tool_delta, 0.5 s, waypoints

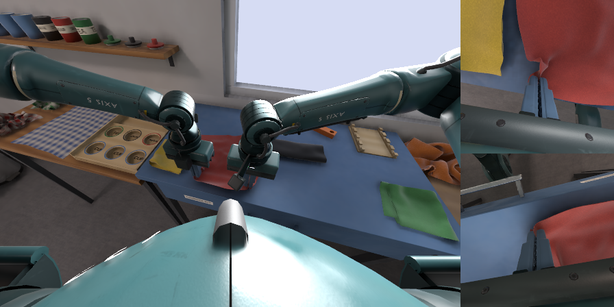R 52 375 223, 0 100 3, -97 0 26, 2. L -100 376 256, 0 100 2, 96 1 -27, 2. Base. Head 0 49. Camera 1209, 0 75 66, 100 0 0

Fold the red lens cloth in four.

R525500515500502500498 L475501515500499500498 B500500500
